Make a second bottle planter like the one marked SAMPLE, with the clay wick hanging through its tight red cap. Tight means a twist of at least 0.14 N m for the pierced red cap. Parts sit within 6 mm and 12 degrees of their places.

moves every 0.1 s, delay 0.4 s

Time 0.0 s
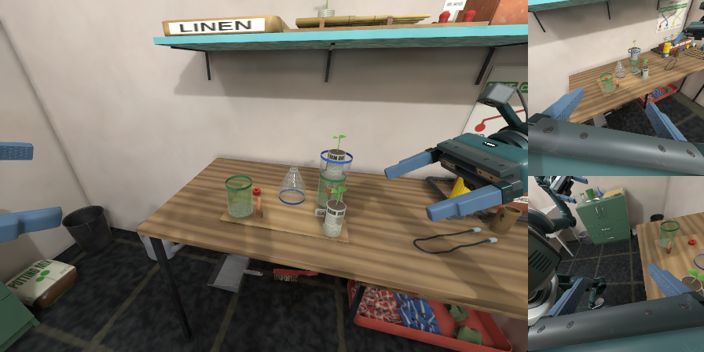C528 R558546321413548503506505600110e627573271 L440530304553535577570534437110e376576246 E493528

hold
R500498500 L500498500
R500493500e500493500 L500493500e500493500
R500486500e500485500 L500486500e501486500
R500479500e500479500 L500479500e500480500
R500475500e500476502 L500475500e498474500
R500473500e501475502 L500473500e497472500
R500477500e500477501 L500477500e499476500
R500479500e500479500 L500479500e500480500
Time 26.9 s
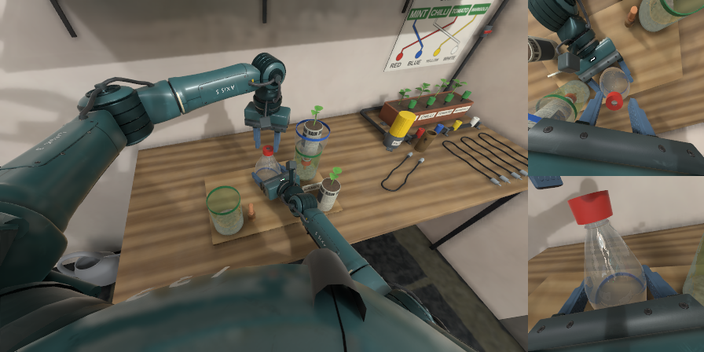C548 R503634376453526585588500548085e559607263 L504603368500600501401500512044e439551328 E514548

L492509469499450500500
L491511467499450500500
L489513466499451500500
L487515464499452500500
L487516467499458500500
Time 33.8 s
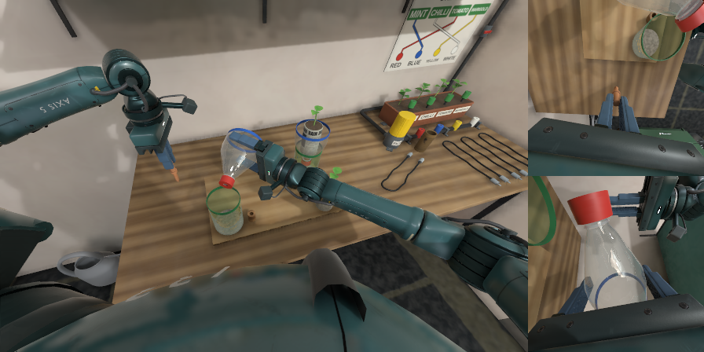C548 R481589351412493547490406468085e590580282 L444593344500600500512500401012e386548297 E514548

R487487473542495493500e497491507
R488490472541496495500e497496504
R491493474536498497500e497502500
R495497479528499499500
R497499487518499500500
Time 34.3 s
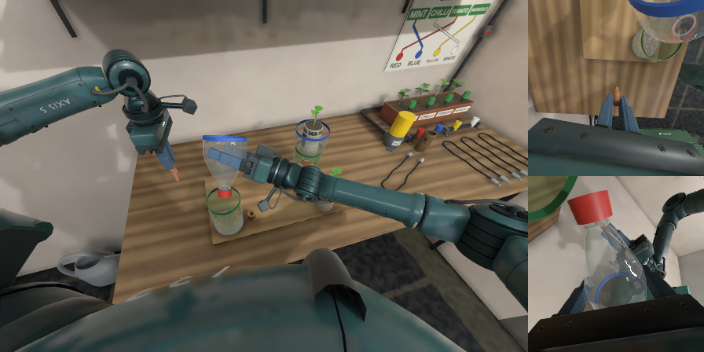C548 R474580338405481526484457411085e590574287 L444593343500600500512500401012e386548297 E514548

R498500495508499500500
R499500498
hold
hold
hold
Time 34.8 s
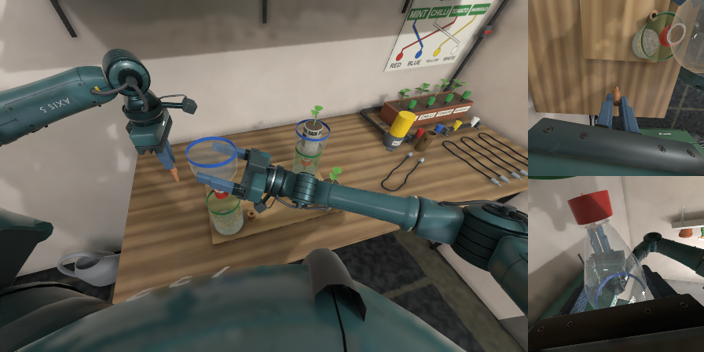C548 R471578329404474513486500401085e589575286 L444593344500600500512500401012e386548297 E514548

R501508500
R502516500
R501524500
R500528500
R500526500e493504500
R501519500e495500502
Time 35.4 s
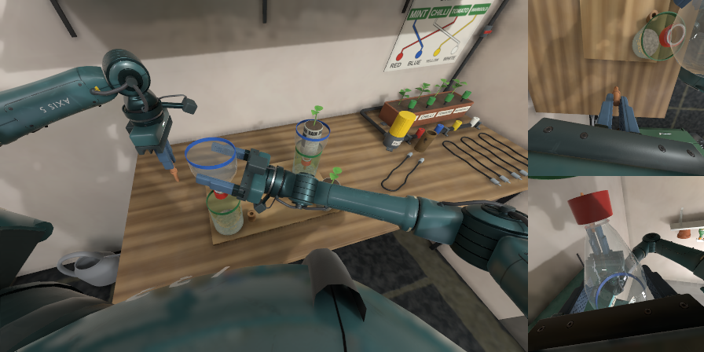C548 R472580328404474514486499401085e589577286 L444593344500600500512500401012e386548297 E514548

R500511500501500499500
hold
R500501500
R500500500
hold
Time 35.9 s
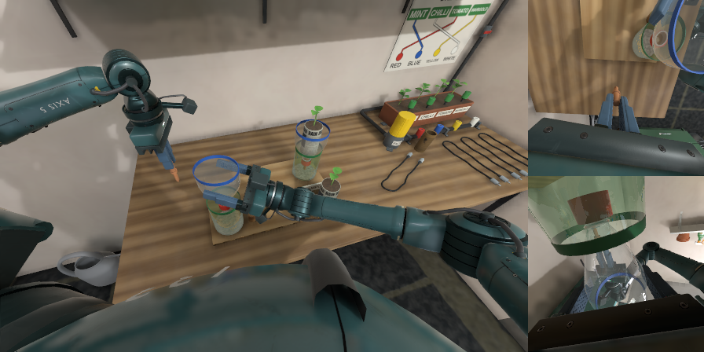C548 R472592328404474513486500401085e585579285 L444593344500600500512500401012e386548297 E514548

hold
R500510499
R501520498
R501522498
R500517499
R499509500
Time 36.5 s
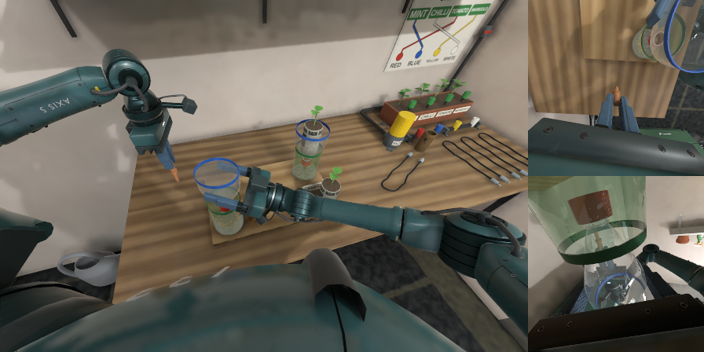C548 R472593328404474513486500401085e585579285 L444593344500600500512500401012e386548297 E514548

R500503500
hold
hold
R501502500499500500525
hold
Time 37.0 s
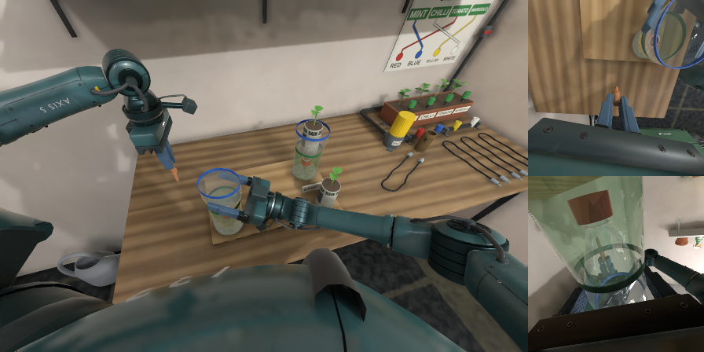C548 R472601328404474513486501401085e582583284 L444593344500600500512500401012e386548297 E514548

hold
R500500501
hold
hold
R505497499 L503495499
R513492498 L509485498
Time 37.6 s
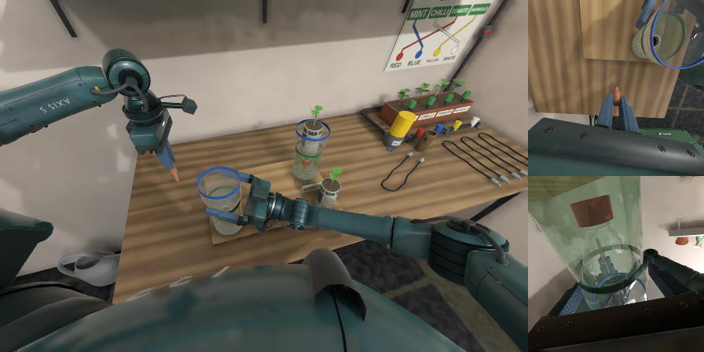C548 R472602328404474513486500401110e582583284 L444593344500600500512500401012e386548297 E514548

R524487497 L519472496501500500500
R534483495 L528462494
R540481495491501499500 L537459491502500500500
R542483497475501498500 L543463489502500500500e527482529
R538487499463502498500e525482493 L546478484e527476526
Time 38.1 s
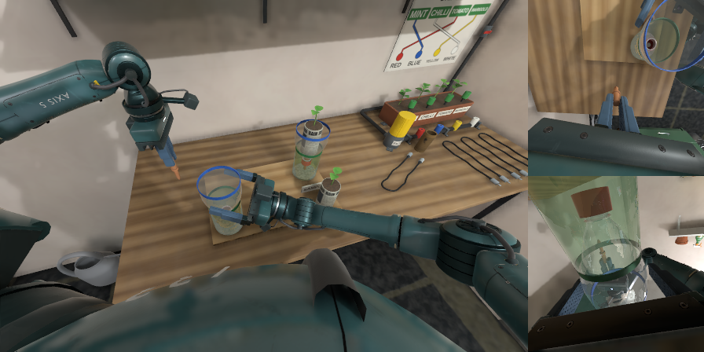C548 R478599327404474513486500401110e588581283 L448587343500600501512501401012e389547300 E514548

R533492500456504499500e535472486 L546499480e527486523
R529496501453506501500e532473486 L537523479498500500500e522503517
R528498502453508503500e527477484 L523542482497500500500
R527499502455511505500e523484481 L509546486
R527500502456513506500e522490477 L500539491
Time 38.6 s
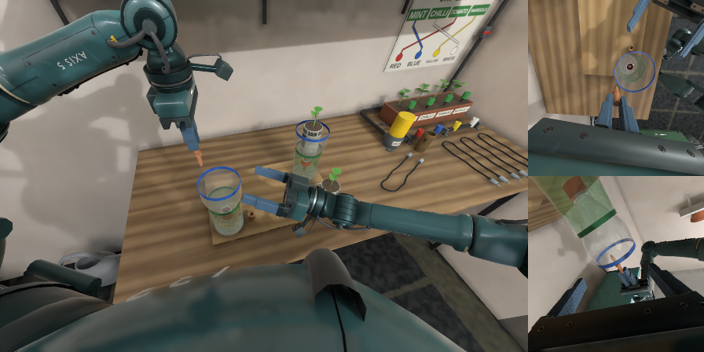C548 R498592326405487527482453413110e610569276 L471574336500600503512503401012e402540314 E514548

R524500501462512507500e517501476 L498525496
R518501501474509506500 L498511499
R513502502483507504500 L499502500499500500500
R511501502486506504500
R511501500486506504500
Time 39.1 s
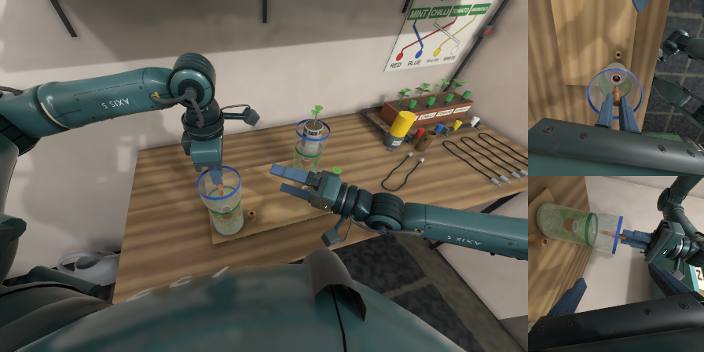C548 R512590327412510547478405480110e622562265 L477593329500600501512501401012e404547315 E514548

R512501500485507504500
R522504502477513507500
R533505504468519511500
R541509505463524515500
R543511505464526517500
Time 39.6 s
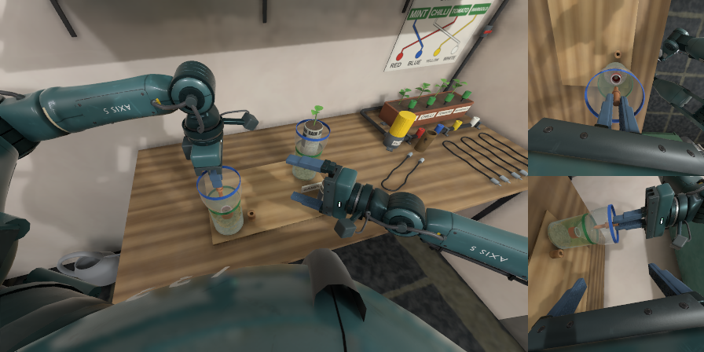C548 R518591327417519553485402512110e624574253 L476593329500600500512500401012e404547315 E514548

R541515506466528518500
R537518506467530518500
R531519506469531519500
R525518505471533519500
R520518505473534519500
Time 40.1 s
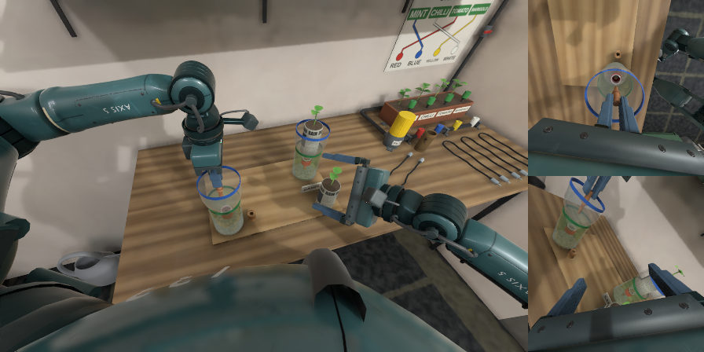C548 R539596330435538566526429566110e623584237 L476593329500600500512500401012e404547315 E514548

R517516504476535519500
R512513503482530516500
R508509502488523511500
R504505502493514506500
R501502501497506503500
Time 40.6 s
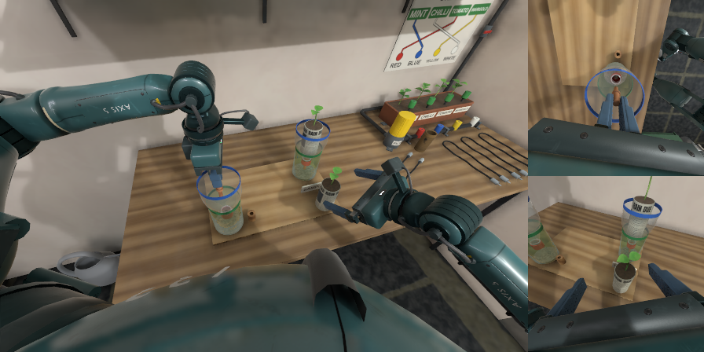C548 R552606332461558572581484556110e614596233 L476593329500600500512500401012e404547315 E514548

hold
hold
R499500500
hold
R498502502500499500464 L501505500
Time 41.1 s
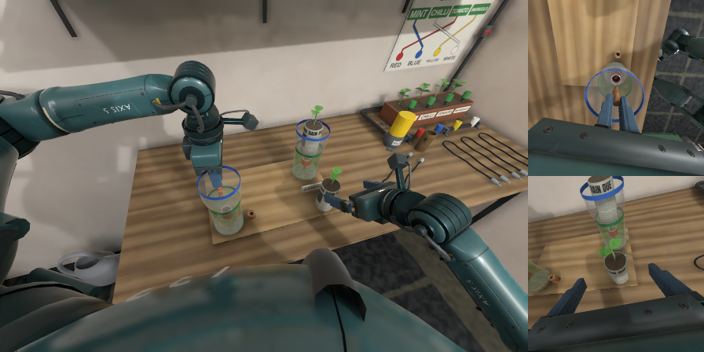C548 R555609333471563572593500537110e608601234 L476593329500600500512500401012e404547315 E514548

R496508508 L502517500
R494514515500500500500 L503528501
R492518521 L502534501
R491519522 L501532500
R492517519 L500524499
R494513515 L500516500
R496510511 L500513500
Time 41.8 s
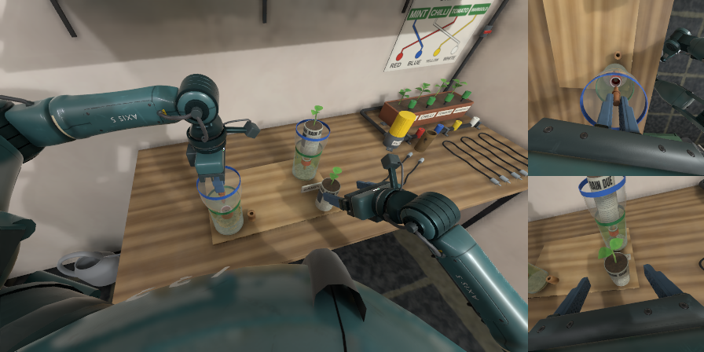C548 R553613337471563572593500537086e604603238 L477602329500600500512500401012e404551314 E514548

R497507507 L500510500
R498504504
R499501502 L500501500
L500500500
hold
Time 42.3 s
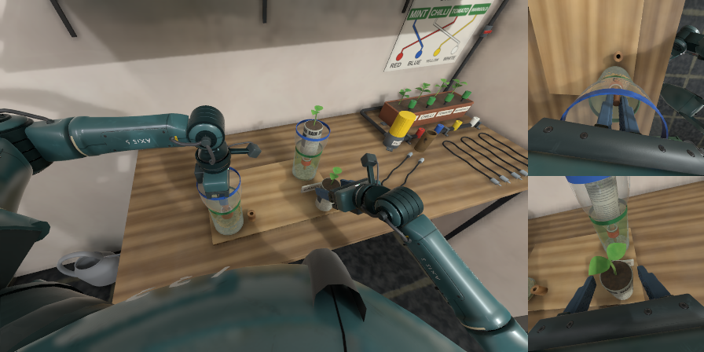C548 R549621346471563572593500537074e599605242 L477613329500600500512500401012e405555314 E514548

hold
R500500500500500500476 L500500500500500500510
hold
hold
hold
hold
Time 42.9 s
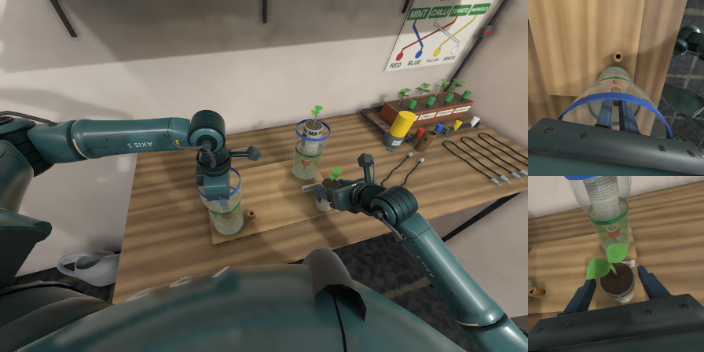C548 R549621347471563572593500537073e599605243 L477613329500600500512500401013e404555314 E514548

hold
R500495500500500500495 L500496500
R499482500 L500486500
R495466499500499500500 L500474500
R485454496500496500500 L499462500
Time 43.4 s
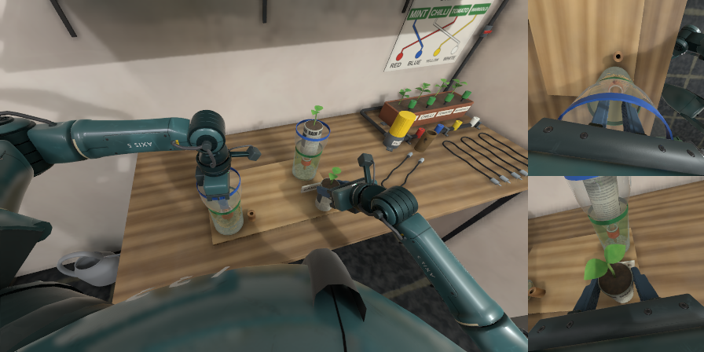C548 R549621347471563572593500537053e599605243 L477613329500600500512500401022e404555314 E514548

R475450493500494500500 L496453504501500500500
R467451492500492500500 L490450511502500500500
R462455491500491500500 L481458521506500500500
R459458490500490500500 L471478534512500501500
R456460488500490501500 L464497544518500501500
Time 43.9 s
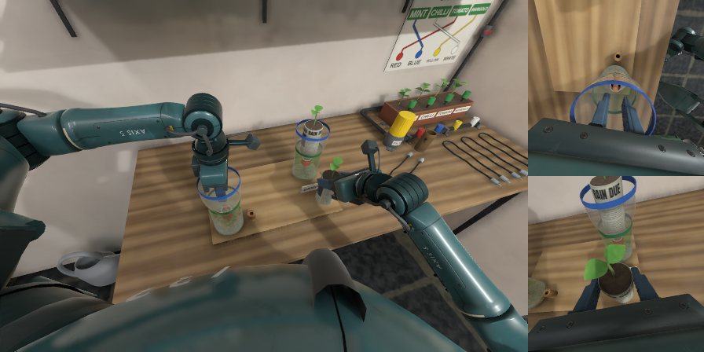C548 R545606346468563571591500541053e599601251 L477600330500600500512500401022e404549314 E514548

R455462488500490501500 L463509549523500501500e474500475
R453465488500490500500 L464515549526500502500e475501474
R451468488501490500500 L465519549529500502500
R449472488500490500500 L466519549532500502500
R447475488500490500500 L468516547533500502500
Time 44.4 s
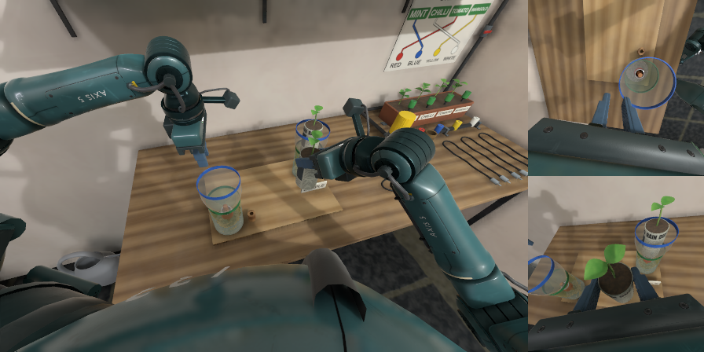C548 R524583340457563564583500556053e590595269 L463587346499598521512521403022e394545306 E514548

R445480488500490500500 L472512541530500502500
R444489488500490501500e462490515 L478509532524500502500
R447497489500491501500e465495509 L485506521516500501500
R458505492501493501500e474499503 L493503510508501500500
R472507495501495500500 L499501502503501500500
